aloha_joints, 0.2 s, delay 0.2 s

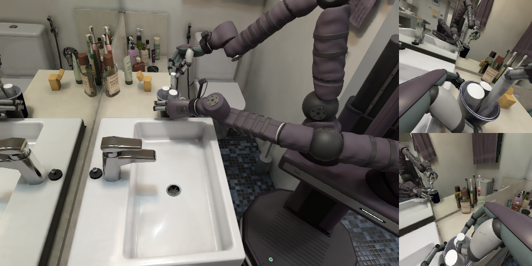R joints 79 -9 -4 130 -70 -24 102, 232 -719 207, 67 -4 -75, -5 -100 0, 4, tips 15 27 139, 15 56 140, 7 35 70, -9 34 62, -22 33 56. L joints -55 106 53 41 -127 18 133, 266 -708 88, -41 -74 -53, -87 49 0, 82, tips 15 7 140, 24 -92 140, 6 -88 140, -9 -35 57, -23 -35 52. Torso joints 472. Camera 920 -122 741, -62 -40 -68, -61 78 10
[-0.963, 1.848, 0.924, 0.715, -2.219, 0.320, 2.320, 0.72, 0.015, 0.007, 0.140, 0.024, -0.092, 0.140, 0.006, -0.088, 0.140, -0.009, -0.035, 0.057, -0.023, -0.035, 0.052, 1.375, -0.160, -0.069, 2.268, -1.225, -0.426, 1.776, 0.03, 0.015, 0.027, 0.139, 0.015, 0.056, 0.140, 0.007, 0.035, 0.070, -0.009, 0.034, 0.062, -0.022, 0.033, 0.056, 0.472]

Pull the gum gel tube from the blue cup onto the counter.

[-0.965, 1.849, 0.924, 0.712, -2.219, 0.320, 2.320, 0.59, 0.016, -0.004, 0.141, 0.023, -0.085, 0.140, 0.007, -0.083, 0.139, -0.009, -0.036, 0.057, -0.023, -0.036, 0.052, 1.419, -0.190, -0.162, 2.098, -1.719, -0.525, 2.244, 0.00, 0.016, 0.037, 0.137, 0.016, 0.047, 0.137, 0.007, 0.036, 0.067, -0.009, 0.035, 0.059, -0.022, 0.034, 0.053, 0.472]
